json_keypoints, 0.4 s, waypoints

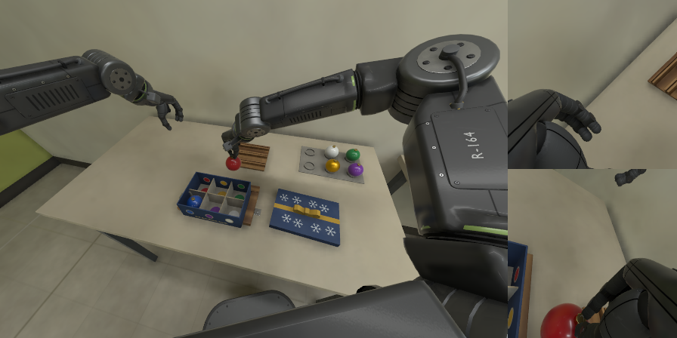R 541 -19 142, 0 0 -100, 87 50 0, 0, tips 12 29 105, 13 47 106, 6 37 55, -8 36 48, -18 35 44. L 638 151 222, 0 0 -100, -89 46 0, 38, tips 13 -14 104, 20 -64 105, 5 -64 105, -8 -34 56, -18 -33 50. Base. Camera 132 -14 527, 65 -12 -75, -18 -98 0
{"right": {"points": [540.9, -18.4, 262.4, 532.2, -23.9, 142.4, 549.8, -13.7, 142.4], "thumb": [12.1, 29.2, 104.5], "index": [13.4, 47.0, 105.9], "middle": [5.7, 37.4, 54.7], "ring": [-8.2, 35.5, 48.5], "little": [-18.1, 34.7, 44.2]}, "left": {"points": [637.5, 151.7, 341.7, 612.0, 164.5, 221.6, 663.3, 137.8, 221.8], "thumb": [12.9, -13.8, 104.2], "index": [19.6, -64.2, 105.2], "middle": [5.3, -64.3, 104.9], "ring": [-8.3, -33.8, 55.7], "little": [-17.6, -32.6, 50.3]}, "base": [0.0, 0.0, 0.000]}

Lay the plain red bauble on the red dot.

{"right": {"points": [512.7, 81.4, 261.5, 504.3, 76.6, 141.5, 521.6, 86.6, 141.5], "thumb": [14.1, 35.2, 102.5], "index": [14.4, 41.0, 103.9], "middle": [5.6, 37.3, 55.3], "ring": [-8.3, 35.6, 48.2], "little": [-17.8, 34.7, 44.3]}, "left": {"points": [637.4, 152.0, 341.6, 611.8, 164.9, 221.5, 663.4, 138.0, 221.7], "thumb": [13.1, -13.6, 104.2], "index": [19.8, -63.7, 105.4], "middle": [5.2, -63.7, 105.3], "ring": [-8.4, -33.9, 56.2], "little": [-17.3, -32.6, 50.4]}}
